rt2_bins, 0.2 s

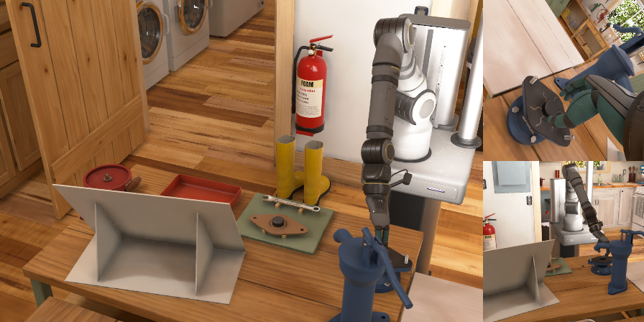R 508 26 104, 0 0 -100, 95 30 0, 44, tips 13 11 105, 18 68 105, 4 68 105. Base. Camera 1649 198 1035, -77 -36 -53, -41 91 -2

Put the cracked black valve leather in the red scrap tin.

0 128 128 120 128 128 128 114 128 128 128 128 128 128 128 128 128 128 128 128
